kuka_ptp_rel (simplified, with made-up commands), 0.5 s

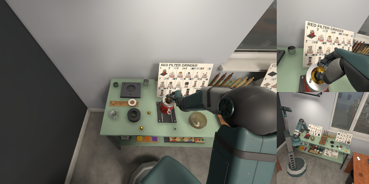R joints -44 37 118 -19 39, 447 418 164, -10 42 -90, 97 24 0, 17, tips 14 31 124, 25 62 126, 6 64 124. Torso joints 719. Base. Head 49 54. Camera -13 229 861, 38 44 -81, 76 -65 0

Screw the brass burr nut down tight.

PTP_REL {A1 -0.08, A2 0.11, A3 -0.04, A4 -0.05, A5 0.04}
GRIP(33.4)
SET_thumb({thumb_x -0.4, thumb_y -12.0, thumb_z 1.5})
SET_index({index_x -0.3, index_y 11.2, index_z 0.4})
SET_middle({middle_x 0.1, middle_y 9.1, middle_z 1.7})
